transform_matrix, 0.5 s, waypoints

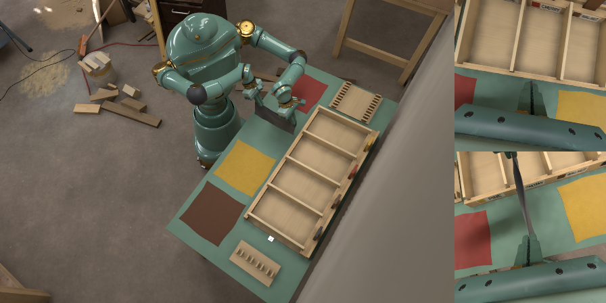R 408 118 999, 45 17 -88, 36 -93 1, 2. L 593 194 998, 38 15 -91, 36 -93 0, 2. Base. Camera 1233 -428 2396, -43 16 -89, 51 85 -9
right matrix: 0.817 0.361 0.450 0.408 0.319 -0.933 0.169 0.118 0.481 0.005 -0.877 0.999; gripper: 0.002
left matrix: 0.850 0.363 0.382 0.593 0.332 -0.932 0.147 0.194 0.410 0.002 -0.912 0.998; gripper: 0.002
base: 0.000 0.000 0.000

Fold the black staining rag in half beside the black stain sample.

right matrix: 0.817 0.361 0.450 0.408 0.319 -0.933 0.169 0.119 0.481 0.005 -0.877 0.999; gripper: 0.000
left gripper: 0.000
base: 0.035 -0.031 0.000
